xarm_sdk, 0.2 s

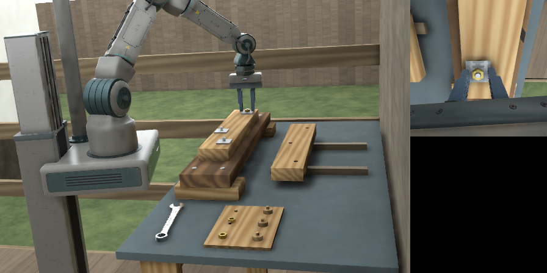R 478 313 134, -1 0 -100, -99 15 1, 29. Base. Camera 402 -1550 553, -4 96 -27, 100 2 -8
arm.set_servo_cartesian([477.7, 312.5, 133.7, 179.5, 0.0, -98.4])
arm.set_gripper_position(228)
base.move(0.0, 0.0, 0.0)

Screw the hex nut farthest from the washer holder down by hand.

arm.set_servo_cartesian([478.1, 311.9, 133.8, 179.5, 0.0, -74.4])
